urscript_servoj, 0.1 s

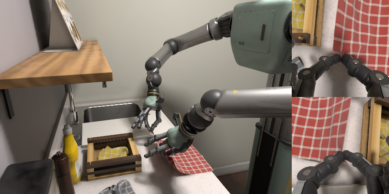R joints 60 46 -83 101 -45 -9 117, 536 -82 1007, 20 53 -82, 93 16 32, 0, tips 0 -1 143, 23 77 145, 0 10 149, -23 84 143. L joints 54 51 -77 104 -45 -13 121, 536 120 1006, 27 -49 -83, -95 2 -32, 0, tips 0 10 144, 23 -78 145, 0 -6 146, -23 -79 145. Torso joints 939. Base. Camera 774 753 1465, -23 -91 -33, -97 25 -1
servoj([1.0481, 0.8032, -1.4515, 1.7557, -0.7928, -0.1545, 2.0452]) # right
rq_move(255) # right
set_thumb([0.000, -0.001, 0.143]) # right
set_index([0.023, 0.077, 0.145]) # right
set_middle([0.000, 0.010, 0.149]) # right
set_ring([-0.023, 0.084, 0.143]) # right
servoj([0.9492, 0.8893, -1.3461, 1.8155, -0.7927, -0.2330, 2.1087]) # left
rq_move(255) # left
set_thumb([0.000, 0.010, 0.144]) # left
set_index([0.023, -0.078, 0.145]) # left
set_middle([0.000, -0.006, 0.146]) # left
set_ring([-0.023, -0.079, 0.145]) # left
set_torso([0.939])
set_base([0.000, 0.000, 0.0000])

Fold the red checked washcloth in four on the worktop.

servoj([1.0580, 0.7653, -1.4493, 1.6822, -0.7939, -0.1401, 2.0089]) # right
rq_move(254) # right
set_thumb([0.000, 0.023, 0.128]) # right
set_middle([0.000, -0.035, 0.116]) # right
set_ring([-0.023, 0.089, 0.140]) # right
servoj([0.9610, 0.8517, -1.3446, 1.7493, -0.7929, -0.2315, 2.0746]) # left
set_thumb([0.000, -0.017, 0.129]) # left
set_middle([0.000, 0.033, 0.118]) # left
set_ring([-0.023, -0.080, 0.144]) # left
